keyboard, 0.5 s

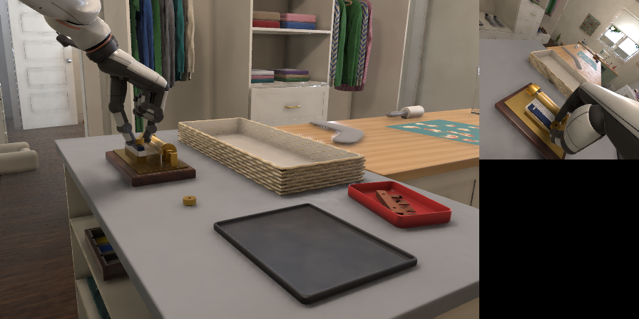R -221 194 910, -1 100 0, 77 0 64, 7, tips 21 46 176, 23 86 177, 9 64 89, -14 61 79, -31 60 72. Camera 287, 0 26 97, 100 -2 0

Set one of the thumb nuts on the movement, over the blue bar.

> a1 e8 l1 z2 thumb -2 -12 3 index -2 11 3
